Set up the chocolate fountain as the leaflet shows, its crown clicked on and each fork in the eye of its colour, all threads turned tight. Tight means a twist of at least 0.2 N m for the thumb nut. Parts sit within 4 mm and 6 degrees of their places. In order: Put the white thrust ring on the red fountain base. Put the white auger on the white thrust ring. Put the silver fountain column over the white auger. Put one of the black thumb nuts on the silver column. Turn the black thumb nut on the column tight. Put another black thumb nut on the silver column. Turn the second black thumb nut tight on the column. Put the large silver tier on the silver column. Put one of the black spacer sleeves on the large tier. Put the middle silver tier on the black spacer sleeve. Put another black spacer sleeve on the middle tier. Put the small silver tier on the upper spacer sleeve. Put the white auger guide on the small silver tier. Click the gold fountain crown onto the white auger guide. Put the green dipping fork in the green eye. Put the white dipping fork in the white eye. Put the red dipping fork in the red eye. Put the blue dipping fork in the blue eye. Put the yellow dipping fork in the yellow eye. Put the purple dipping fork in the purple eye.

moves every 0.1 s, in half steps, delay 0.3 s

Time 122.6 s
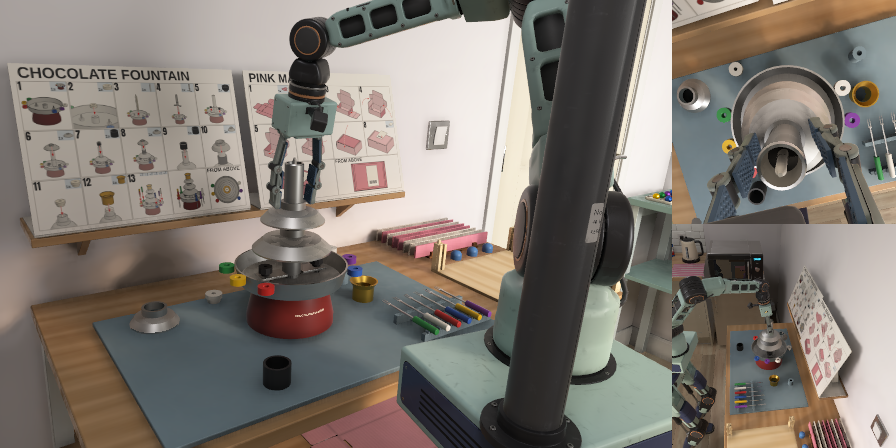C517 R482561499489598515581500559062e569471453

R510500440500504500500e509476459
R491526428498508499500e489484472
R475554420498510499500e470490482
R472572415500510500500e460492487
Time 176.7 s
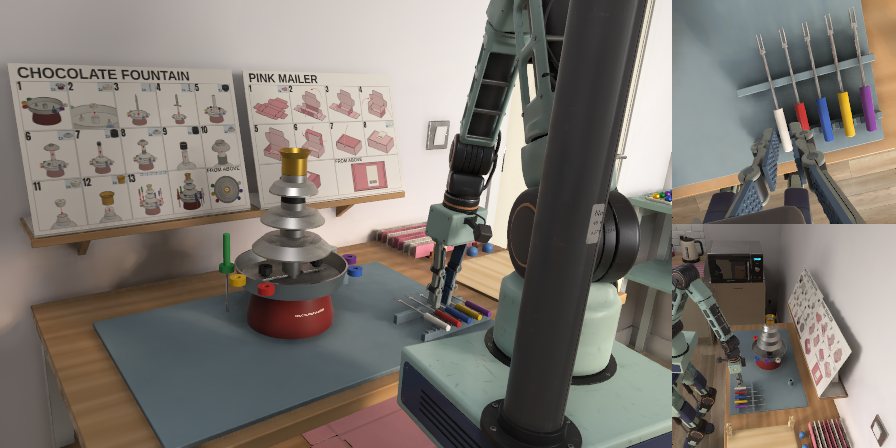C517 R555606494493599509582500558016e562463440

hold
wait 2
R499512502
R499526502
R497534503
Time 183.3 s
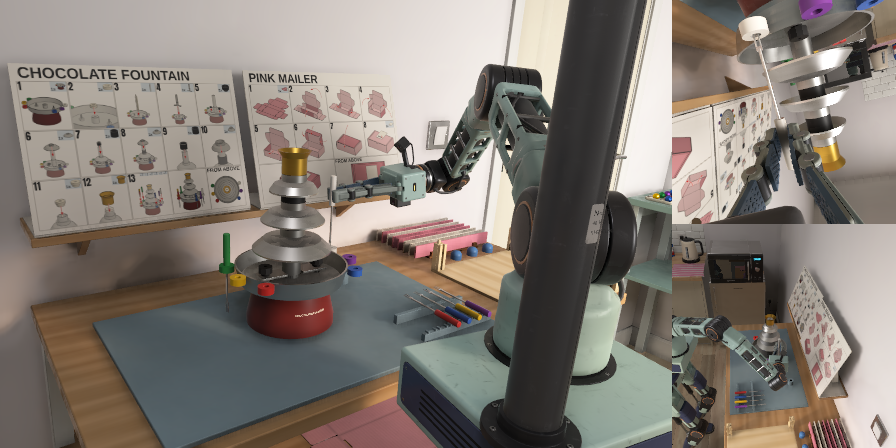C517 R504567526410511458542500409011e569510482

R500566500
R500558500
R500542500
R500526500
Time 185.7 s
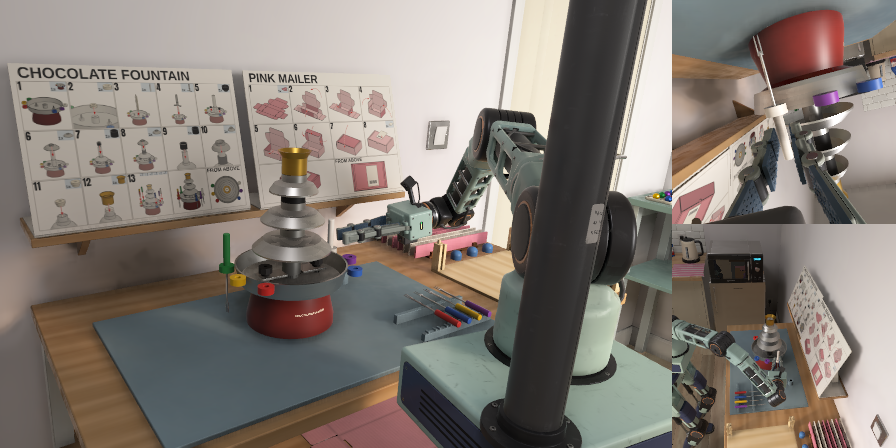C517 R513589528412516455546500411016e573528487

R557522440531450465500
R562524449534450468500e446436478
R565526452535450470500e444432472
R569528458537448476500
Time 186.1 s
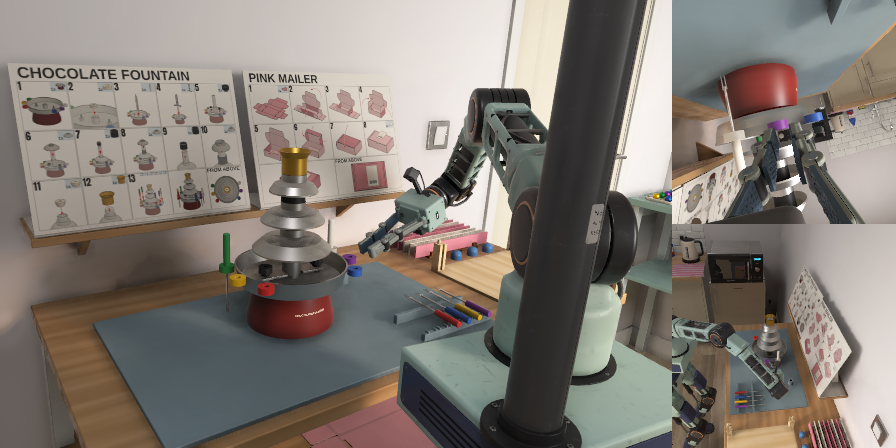C517 R523592517432542439567501426016e568519485

R574530462540446479500
R577532467541448483500
R575532471542448486500
R571528476542448490500
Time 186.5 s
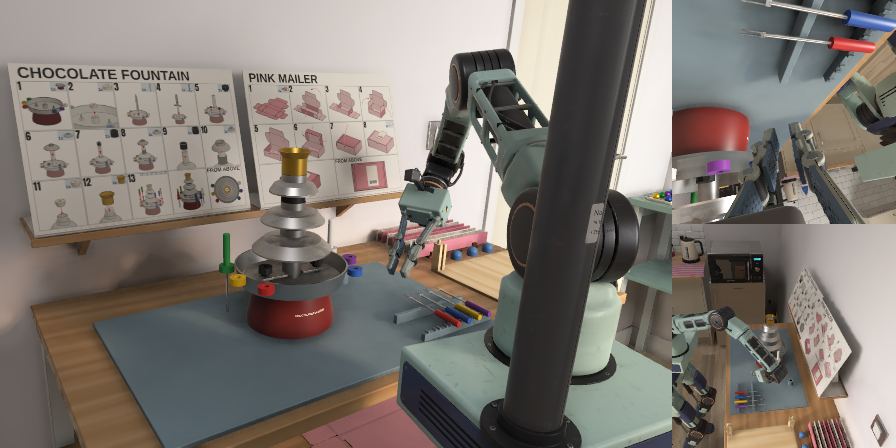C517 R538598507467569435590501455016e558504479

R565524480543448493500
R556518483544448497500
R545512487544450502500
R530504494542450507500
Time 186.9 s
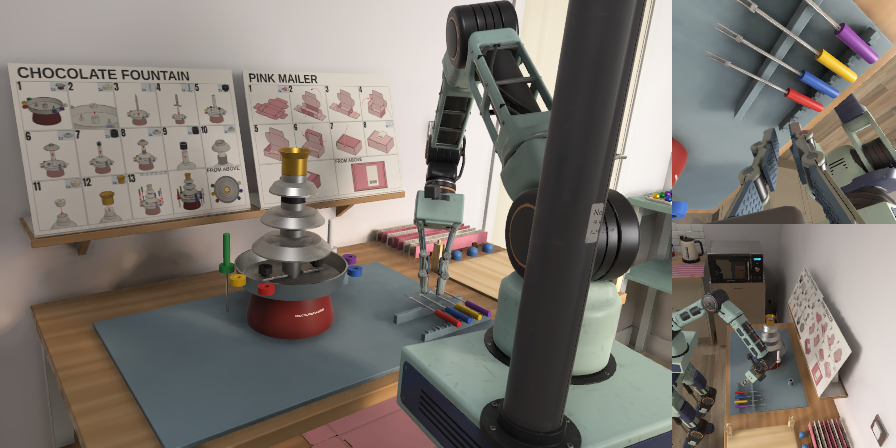C517 R554605501495588453600502492016e553488468

R517496500543450512500
R500486506542452514500
R488482508537456516500
R486494503527468514500
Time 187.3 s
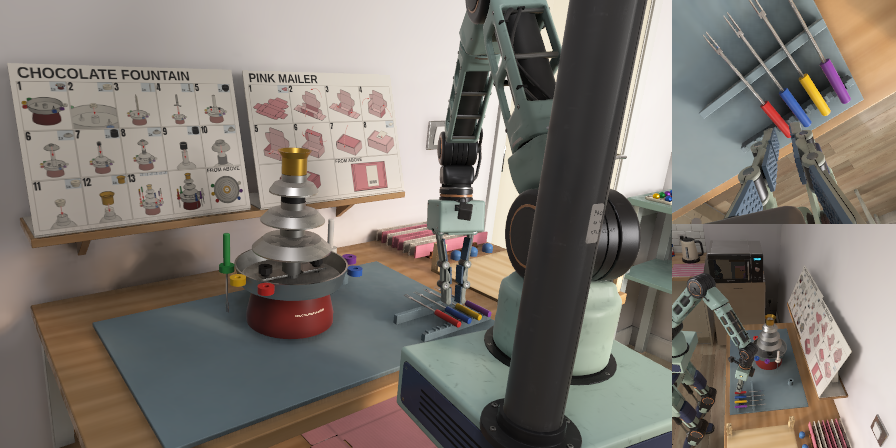C517 R562607499504599484595501530016e555473454

R491508495515482510500
R495512492507492505500
R498508495
R501506498
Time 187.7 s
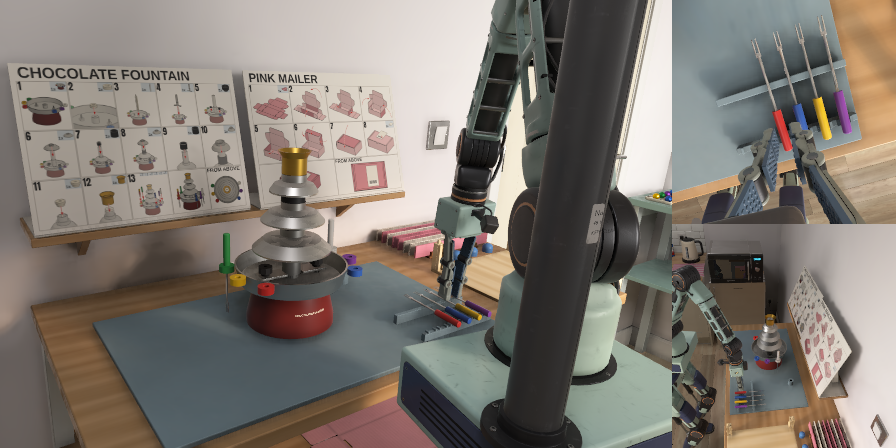C517 R560605499495600508583500555016e563464442

R501504498
hold
hold
hold
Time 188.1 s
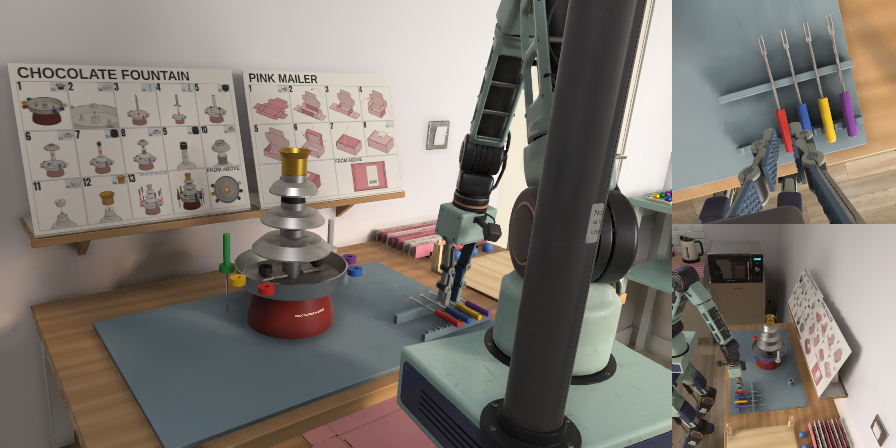C517 R560607498493599510582500557016e565464442

hold
R499512502
R499526504498498499500
R499534504
R497536503
R497530501
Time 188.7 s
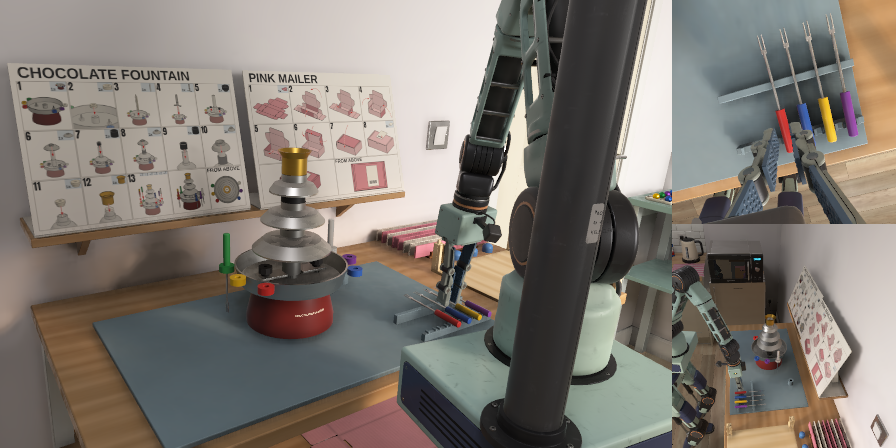C517 R560607498493599510582500557016e565464443

R499520502
R499510502
R500506500
R500504500
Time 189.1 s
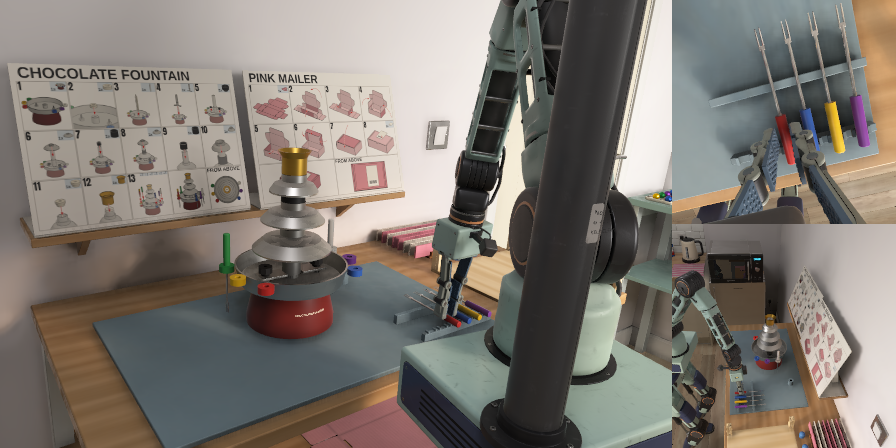C517 R559615499493599509582500558016e565469450

hold
hold
R500500500500500500483
hold
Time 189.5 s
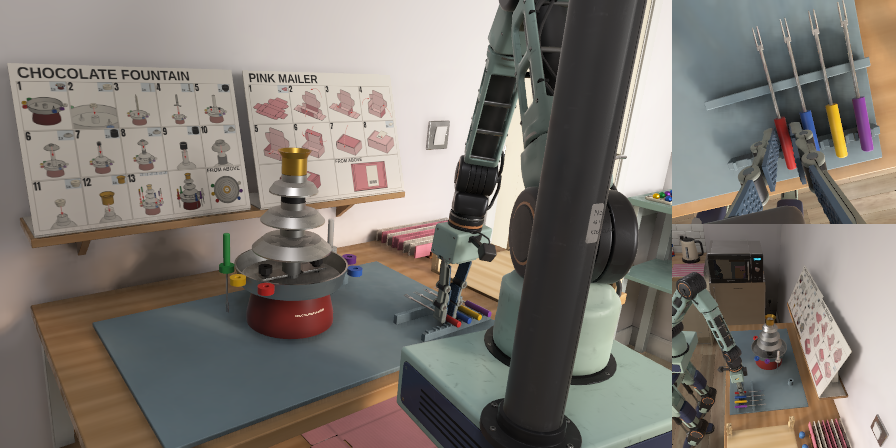C517 R559616499493599509582500558016e565469450

hold
hold
hold
hold
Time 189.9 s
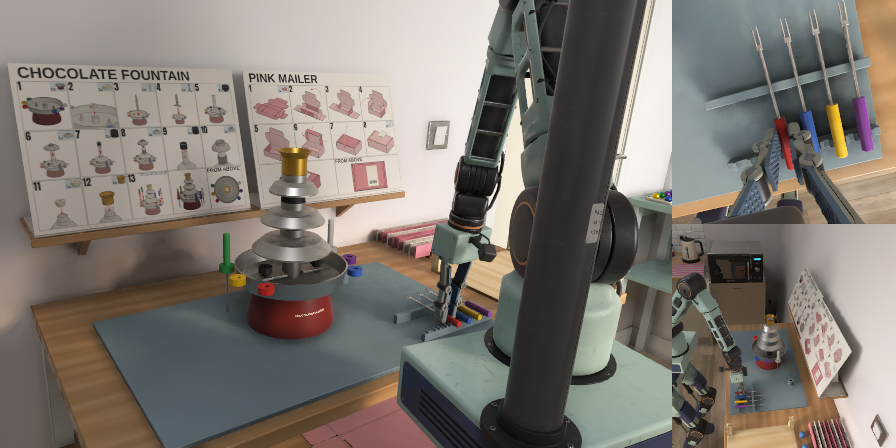C517 R559616499493599509582500558012e565469451

hold
hold
R500482500
R498462499498498499500
R487444489491486495500
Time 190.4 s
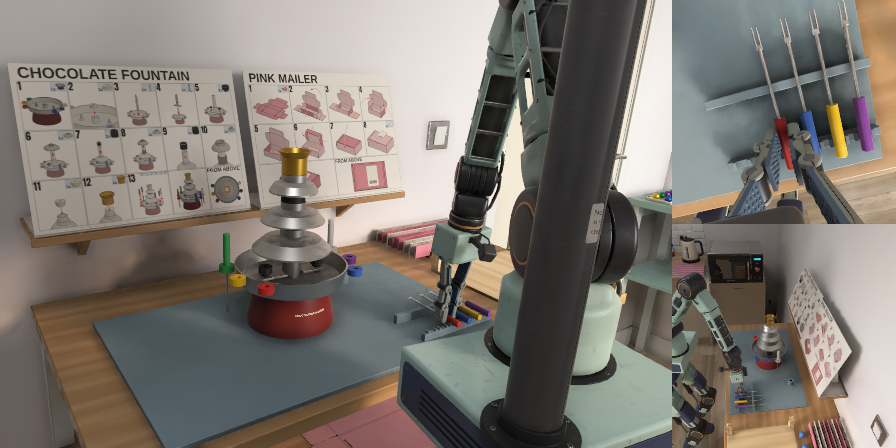C517 R559616499493599509582500558011e565469451

R475436480483474487500
R462444471478464479500
R450458462475456471500
R441462458474452467500
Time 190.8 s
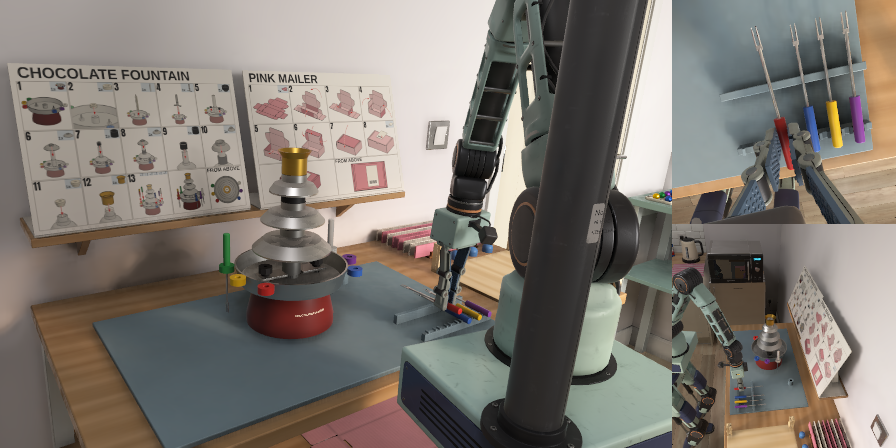C517 R558607497495600504577501563011e563466445

R433458457477450464500
R426454457480450462500
R423452456483450461500
R420450457487452461500
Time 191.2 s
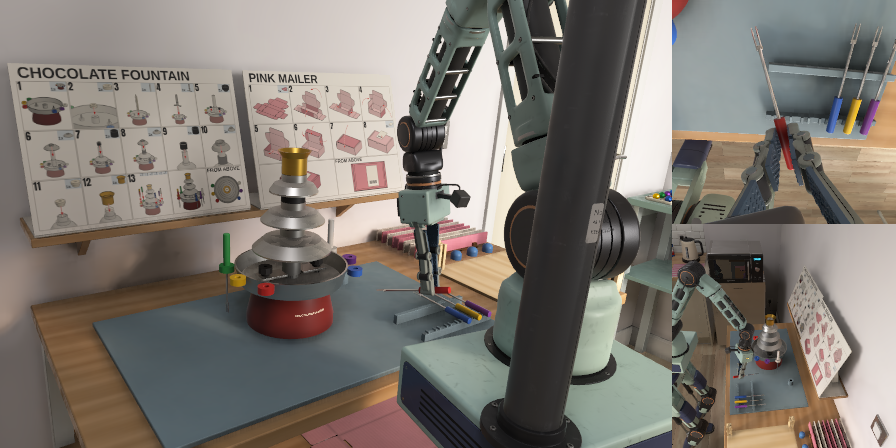C517 R545596488522597488548500588011e549464439

R416446455491450460500
R414446457494450459500
R413444458497450458500
R414446461500452460500
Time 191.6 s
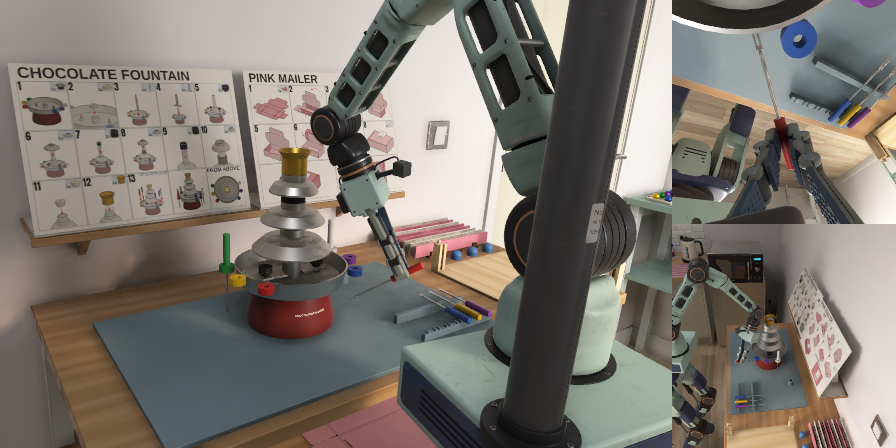C517 R530587480549587491518500598011e538466436

R413448465506452462500
R411448469510450461500
R412448473513450460500
R412450479517450461500
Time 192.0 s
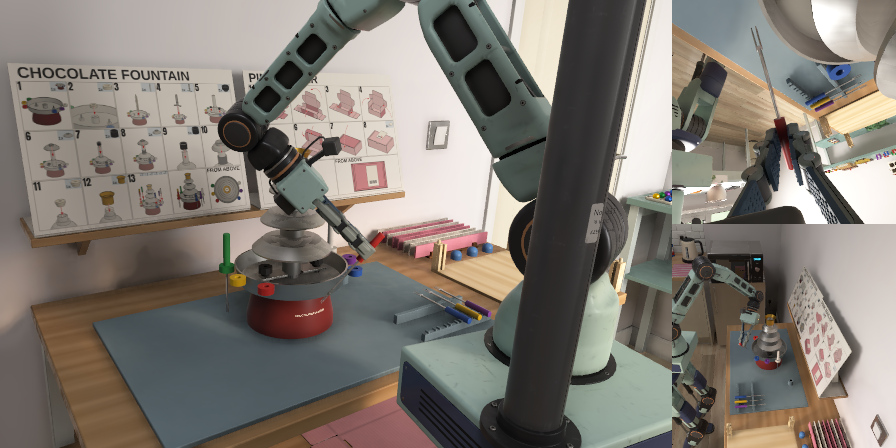C517 R509573471574566517476501597011e519472428

R411452486520450463500
R411452492524450466500
R413458497527450469500e454532435
R423482501524456475500e456534434
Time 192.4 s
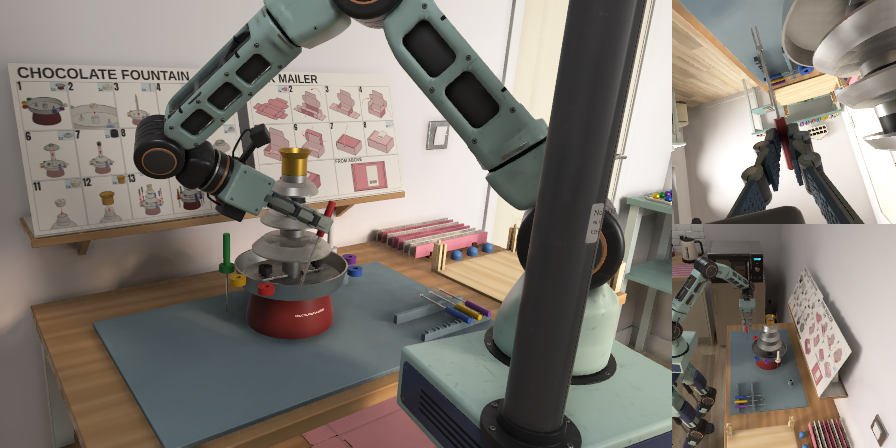C517 R490561467576540552443502582011e505479418

R438508500520466480500e460538453
R464526504513478488500
R486530503506490496500
R499522504
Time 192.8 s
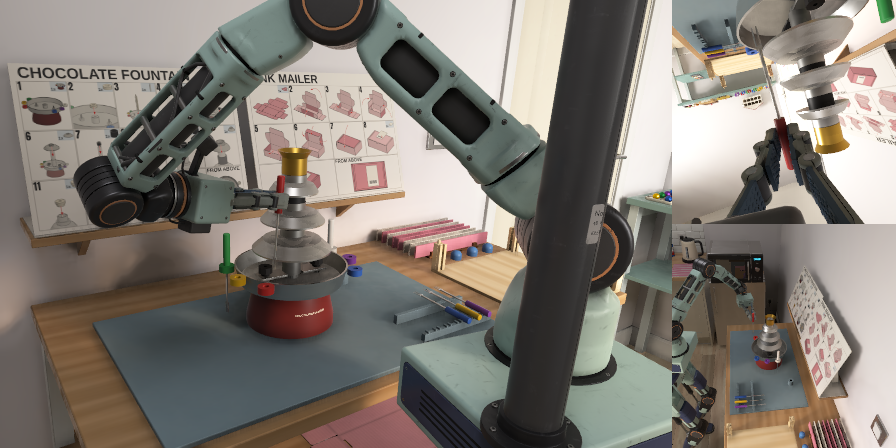C517 R475556467562517577422502563011e498485408

R500514500
R500508500
hold
hold
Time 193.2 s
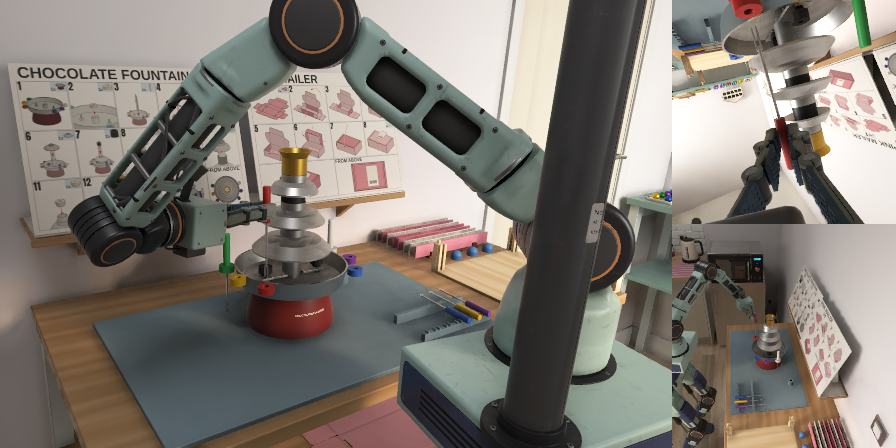C517 R471561467557511581418502557011e493490406

hold
R502508501
R502516501502500501500
R500516500
R498514499
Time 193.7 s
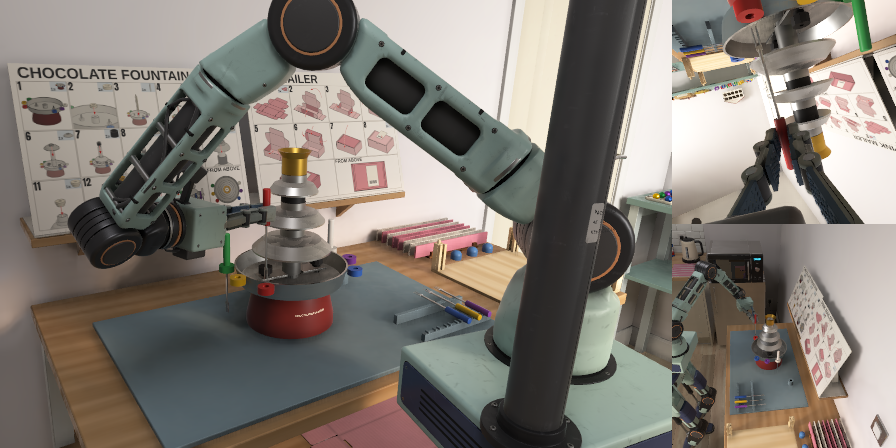C517 R471562467557512581418502557011e493491406

R500512500
R500516500
R500532500
R500548500
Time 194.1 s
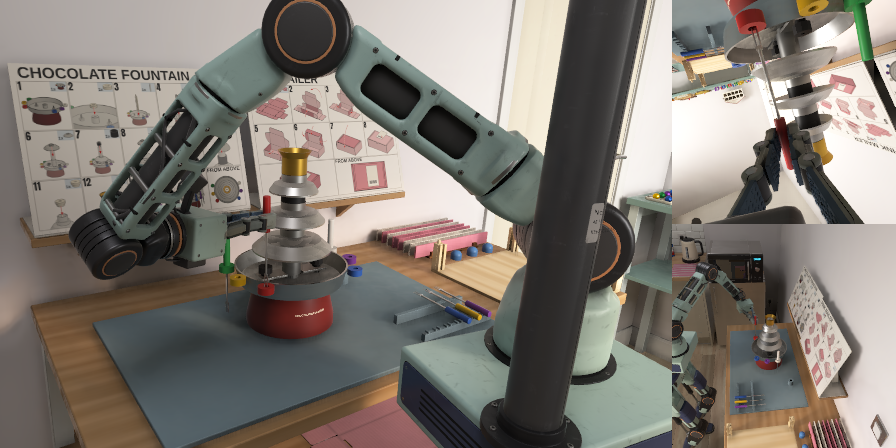C517 R471565467557511581418502557011e492493406

R500562500
R500568500
R500566500
R500558500
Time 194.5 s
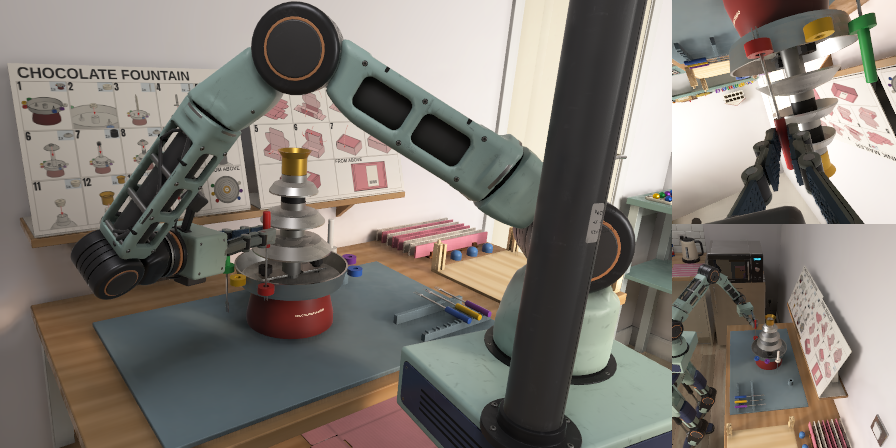C517 R472573467557511581418502557011e489497406

R501542498
R500524500
R500514500
R500508500
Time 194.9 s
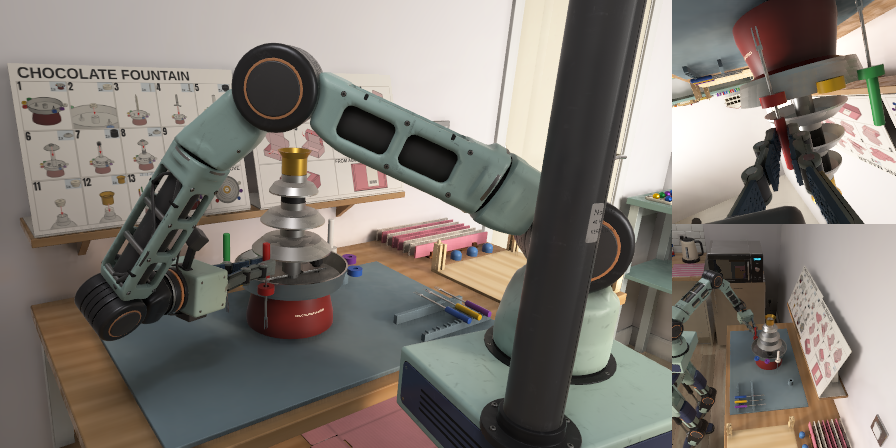C517 R472587467557511581418502557011e484507406

R500504500
R500502500500500500510
hold
hold
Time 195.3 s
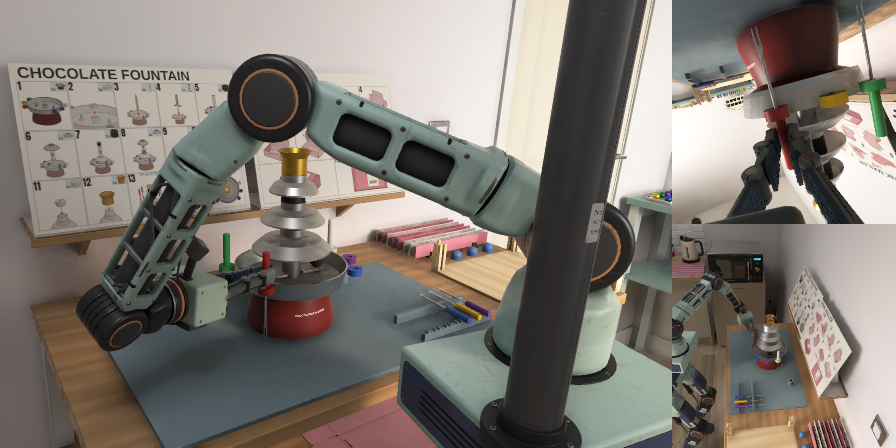C517 R472589467557511581418502557011e483510407

hold
hold
hold
hold
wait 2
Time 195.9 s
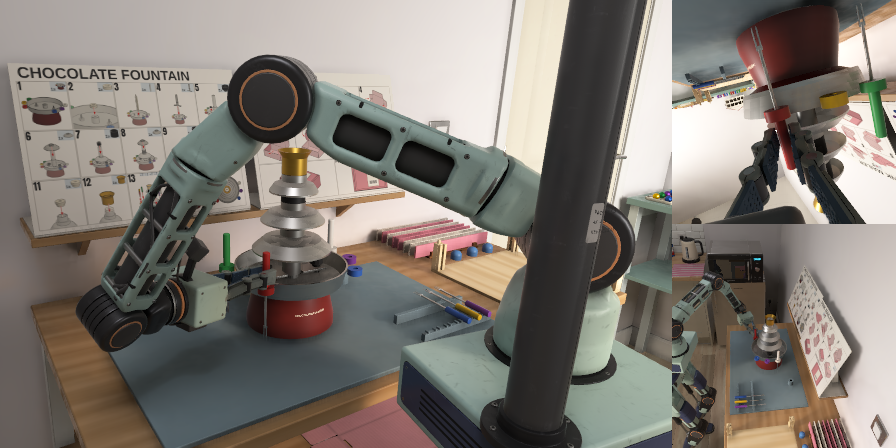C517 R472590467557511581418502557021e483510407

hold
hold
hold
hold
R490498486
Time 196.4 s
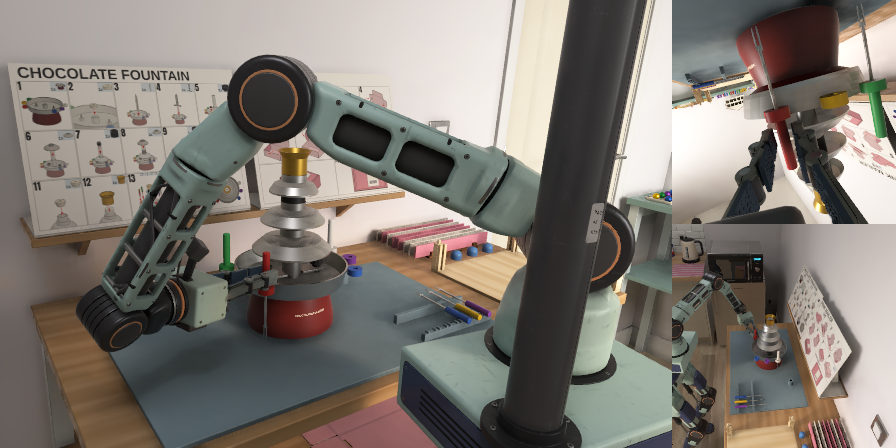C517 R472590467557511581418502557021e483510407

R483498472500500500495
R481498459497504503500
R494498455492512505500
R529502462484526513500
R566510474477538521500
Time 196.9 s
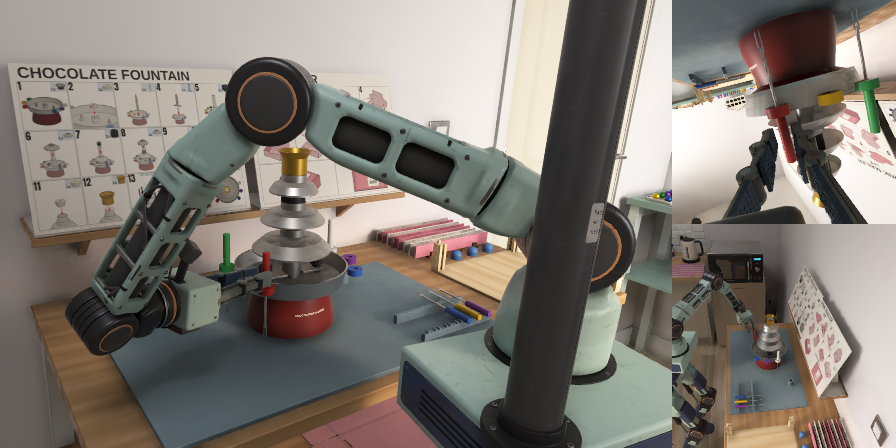C517 R469589462558512581419501558016e482511404

R588512488475546527500
R594514495473550531500
R597516503476552534500
R601516510480552537500
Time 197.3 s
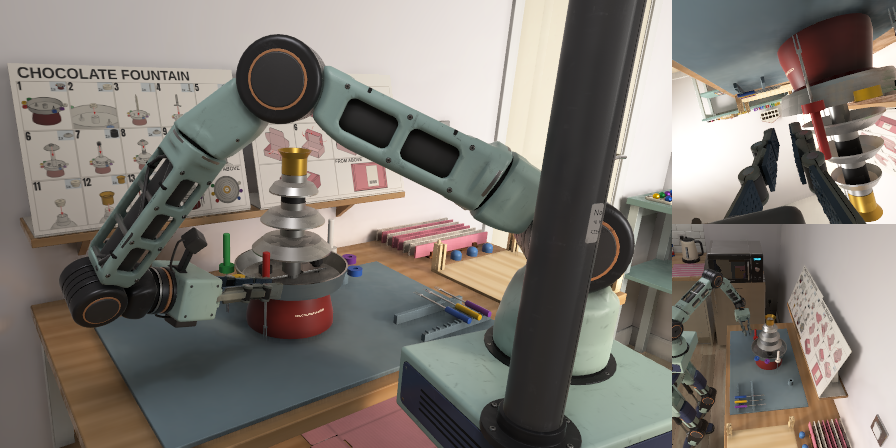C517 R480591455572532561435501576016e487502411

R601516517484550537500
R602514524486552537500
R603516533490552539500
R603516543493550540500
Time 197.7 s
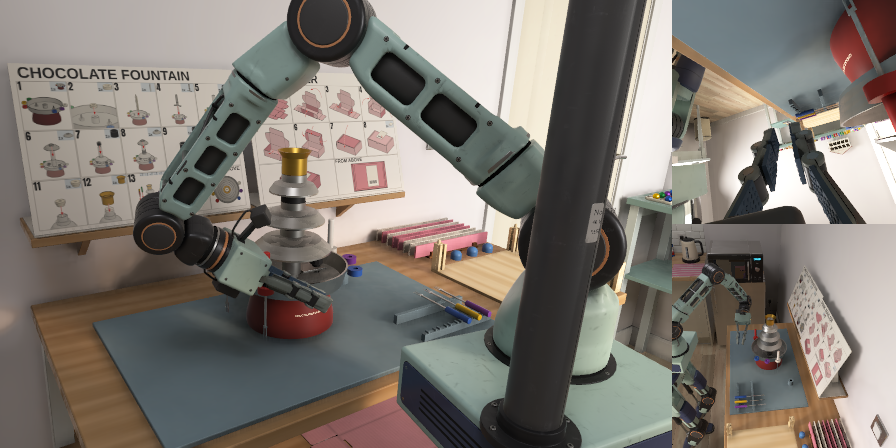C517 R501594457577559526467500594016e502485425

R603516550498548540500
R605514557501550541500
R603514562507548539500
R600516568511548538500
